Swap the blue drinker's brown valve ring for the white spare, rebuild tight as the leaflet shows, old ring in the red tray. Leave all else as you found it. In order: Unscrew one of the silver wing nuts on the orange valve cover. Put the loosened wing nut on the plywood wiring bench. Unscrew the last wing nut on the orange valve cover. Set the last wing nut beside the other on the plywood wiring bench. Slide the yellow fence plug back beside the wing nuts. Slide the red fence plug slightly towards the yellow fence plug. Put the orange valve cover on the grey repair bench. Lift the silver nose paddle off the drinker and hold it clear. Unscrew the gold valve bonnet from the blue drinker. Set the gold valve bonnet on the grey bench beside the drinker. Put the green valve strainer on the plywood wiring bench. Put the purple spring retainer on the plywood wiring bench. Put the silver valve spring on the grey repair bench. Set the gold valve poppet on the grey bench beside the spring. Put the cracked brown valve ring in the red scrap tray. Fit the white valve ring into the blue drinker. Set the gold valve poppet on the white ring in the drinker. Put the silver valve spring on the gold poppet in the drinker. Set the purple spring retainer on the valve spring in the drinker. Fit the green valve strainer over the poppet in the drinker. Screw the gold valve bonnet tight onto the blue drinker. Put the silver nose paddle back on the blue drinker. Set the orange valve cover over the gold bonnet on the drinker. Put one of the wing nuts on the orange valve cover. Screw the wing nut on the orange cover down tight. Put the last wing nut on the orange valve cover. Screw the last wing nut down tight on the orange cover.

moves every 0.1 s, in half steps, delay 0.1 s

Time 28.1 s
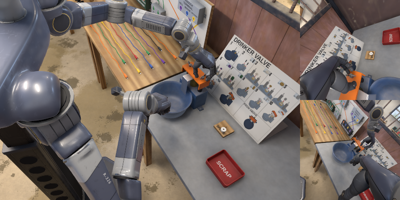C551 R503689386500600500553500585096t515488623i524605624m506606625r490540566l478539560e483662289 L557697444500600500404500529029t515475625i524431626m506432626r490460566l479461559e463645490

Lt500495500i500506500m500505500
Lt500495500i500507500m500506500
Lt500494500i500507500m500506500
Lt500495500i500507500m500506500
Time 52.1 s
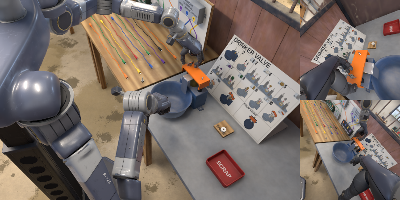C551 R503689386500600500553500585096t515488623i524605624m506606625r490540566l478539560e483662289 L546697465500600500404500529038t515482624i524429625m507429625r490460566l479460559e449641501

Lt501493499i500504499m499506499r500500499l500500499
Lt500500501i500502500m500502500r500500501l500501500
Lt501494499i500504499m500504499r500499500
Lt502481495i499509498m500509497r500499498l500500498
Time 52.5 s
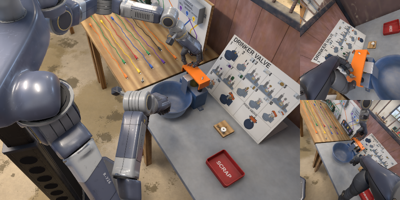C551 R503689386500600500553500585096t515488623i524605624m506606625r490540566l478539560e483662289 L546697465500600500404500529027t515475624i524433625m506434625r490460566l479461559e448641501

Lt500495500i500503501m500504501r499500500l501500500
Lt499500501i500501501m500503501r500501501l500500501
Lt499509503i501500502m500496502
Lt499506501i500504500
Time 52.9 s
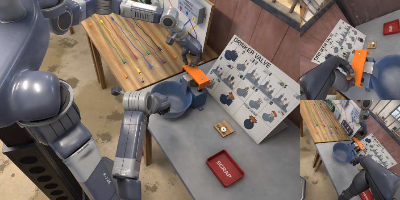C551 R503689386500600500553500585096t515488623i524605624m506606625r490540566l478539560e483662289 L546697465500600500404500529015t515468624i523437625m506439625r490460566l479461559e448641501

Li500505500
Li500506500
Li500505500
Li500506500
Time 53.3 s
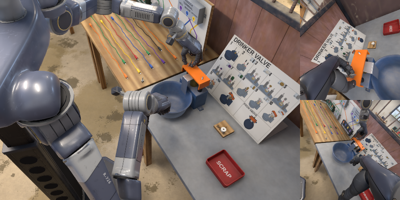C551 R503689386500600500553500585096t515488623i524605624m506606625r490540566l478539560e483662289 L546697465500600500404500529018t515473625i524442626m506436625r490460566l478461560e448641501

Lt501492498i499504498m500504498r500499499l501500499
Lt501485496i498506497m500507497r500500497l501500497
Lt502481495i498507496m500508497
Lt501487496r500500497l501500497
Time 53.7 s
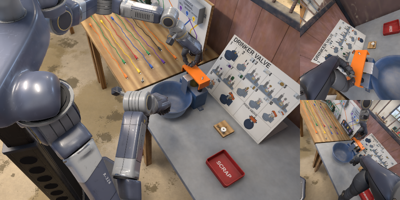C551 R503689386500600500553500585096t515488623i524605624m506606625r490540566l478539560e483662289 L546697465500600500404500529007t516465623i523445625m506440624r490460565l479461558e448641501

Lt500494499i499506498m500502500r500500497l501499497
Lt500495499r500500497
L497498501500494500500t500494498m499503499r500500497l500500498
L497496501499480497500r500500497l500500498e501492503
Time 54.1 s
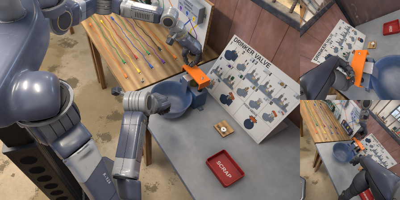C551 R503689386500600500553500585096t515488623i524605624m506606625r490540566l478539560e483662289 L546697465500600500404500528006t516464623i524445625m507440624r490460561l479460555e448641501

L497494501501470498500t501492497i498507497m499504498l500500498
L497494501500468500500t501490497i498508497r500499497l500499498
L497492501500470500500m500505498
L497490501500474500500t500489496i498509496m500505498l500499499
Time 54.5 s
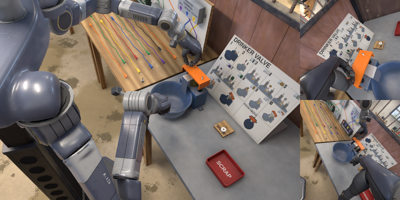C551 R503689386500600500553500585096t515488623i524605624m506606625r490540566l478539560e483662289 L546696464500600500400500507005t516463623i523445625m506441624r491460558l479460552e448640501

L499484502500482500500i498510496m500506498r499499499l500499499
L497474501500492500500t500489496
L496458499t500492497i499507498m500505498r499499499l500499499e507476505
L497442497t501494498i499504499m500504499r500498499e509468505
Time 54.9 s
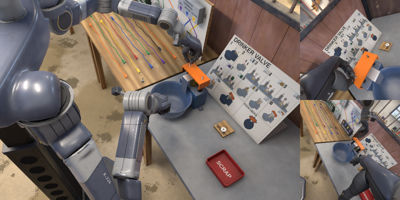C551 R503689386500600500553500585096t515488623i524605624m506606625r490540566l478539560e483662289 L546691465500600499400500496003t515463623i523448624m506441624r490459557l478459551e449639501

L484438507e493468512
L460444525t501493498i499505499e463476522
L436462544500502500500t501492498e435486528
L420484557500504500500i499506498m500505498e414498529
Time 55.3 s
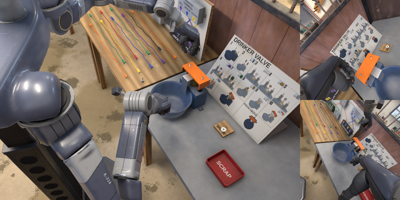C551 R503689386500600500553500585096t515488623i524605624m506606625r490540566l478539560e483662289 L540679469500600500400500497004t515463623i524448625m506441625r490457556l478458551e446633504

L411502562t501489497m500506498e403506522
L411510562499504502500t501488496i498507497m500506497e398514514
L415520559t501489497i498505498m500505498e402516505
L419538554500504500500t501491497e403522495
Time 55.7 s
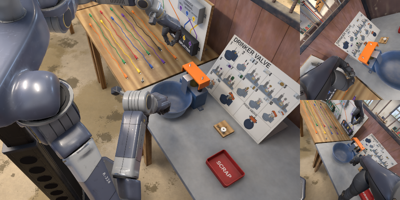C551 R502689386500600500553500585096t515488623i524605624m506606625r490540566l478539560e483662289 L521680482500600500400500499003t515463623i524448625m506441624r490457556l478458551e424634509

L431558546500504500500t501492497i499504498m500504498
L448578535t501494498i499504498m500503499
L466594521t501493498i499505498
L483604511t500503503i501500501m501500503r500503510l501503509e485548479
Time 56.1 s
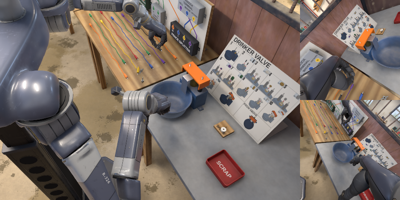C551 R502689386500600500553500585096t515488623i524605624m506606625r490540566l478539560e483662289 L508695492500600500400500501000t515458622i523450624m506446622r490457556l478458551e406641506

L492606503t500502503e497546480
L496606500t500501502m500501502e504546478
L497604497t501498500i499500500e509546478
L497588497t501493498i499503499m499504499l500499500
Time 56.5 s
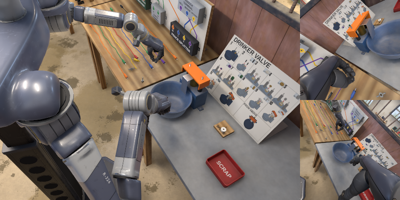C551 R503689386500600500553500585096t515488623i524605624m506606625r490540566l478539560e483662289 L506718493500600500400500501000t515460625i524450625m506447625r490460566l479461559e404652501

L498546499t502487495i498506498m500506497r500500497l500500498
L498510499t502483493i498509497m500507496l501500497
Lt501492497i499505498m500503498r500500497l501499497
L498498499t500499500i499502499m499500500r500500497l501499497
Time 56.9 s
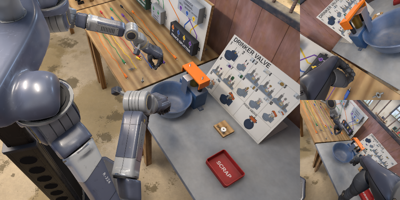C551 R503689386500600500553500585096t515488623i524605624m506606625r490540566l478539560e483662289 L506728493500600500400500501000t515456623i524450625m507449624r490460563l479461557e405657498

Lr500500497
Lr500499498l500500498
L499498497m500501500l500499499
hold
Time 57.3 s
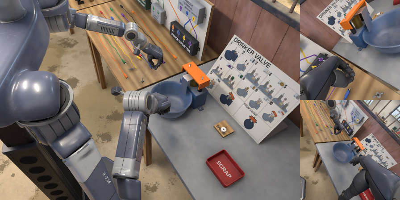C551 R503689386500600500553500585096t515488623i524605624m506606625r490540566l478539560e483662289 L506728493500600500400500501000t514458624i524450625m505448625r490460560l479460555e405657498

hold
L473502513484494498500t501497499
L447508526467488498500l500501501
L435510535459486495500
